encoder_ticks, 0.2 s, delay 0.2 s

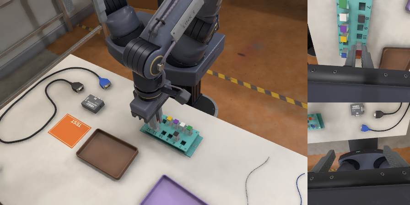R joints -56 30 -11 62 -9 103 44, 375 40 291, 0 0 -100, 0 -100 0, 110. L joints 7 19 5 98 -24 65 -82, 447 284 62, -1 0 -100, 100 0 -1, 12. Torso joints 421. Camera 754 567 628, -48 -44 -76, -57 82 -11
1416,2386,1919,2755,1949,3219,2549,110,2131,2260,2109,3162,1772,2788,1118,12,421

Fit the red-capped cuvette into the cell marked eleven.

1416,2386,1919,2755,1949,3219,2549,110,2134,2268,2106,3170,1769,2772,1120,0,421
